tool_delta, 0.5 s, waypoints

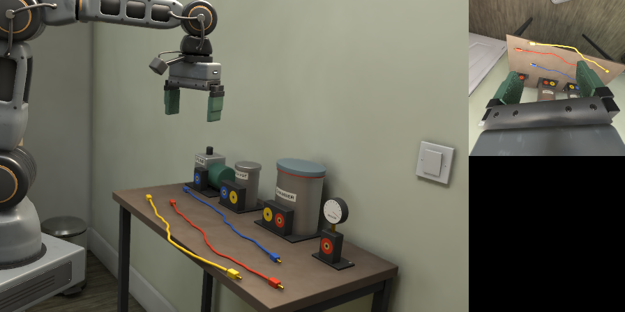R -76 153 1020, 0 100 0, -87 0 49, 94. Base. Camera 530, 2 23 97, 100 -8 0

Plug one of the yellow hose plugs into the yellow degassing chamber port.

R499501500500500500500 B618506566
